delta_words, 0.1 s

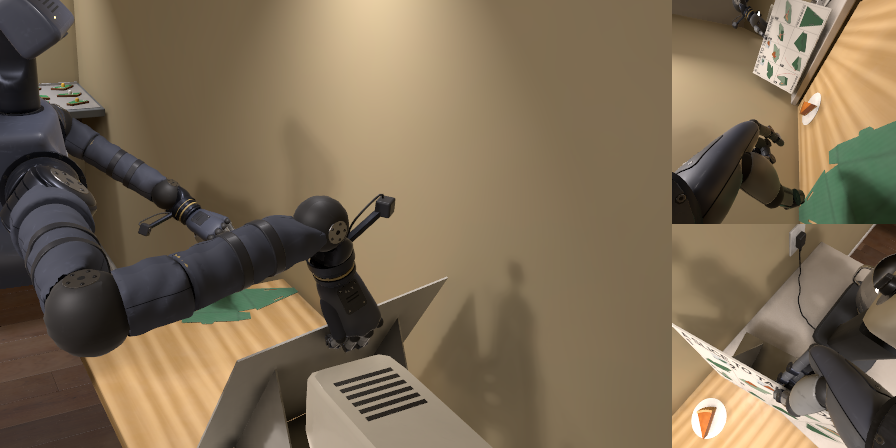R 58 595 1009, -12 72 68, 61 59 -53, 0, tips 15 38 124, 22 51 126, 4 51 125, -12 50 121, -27 48 109. L -198 809 1627, 61 80 -2, -50 39 77, 48, tips 15 -3 125, 15 -90 126, 6 -44 75, -10 -40 66, -22 -39 60. Camera 926, 2 39 92, 100 -6 0

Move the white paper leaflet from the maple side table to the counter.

R right 10 down 1 near 16 cw 5t505529486i497483492m500497499r501496498l500500501 L left 15 down 26 near 6 tipaway 7 cw 3 tipleft 8 open 1t500500500i500500500m500500500r500500500l500500500
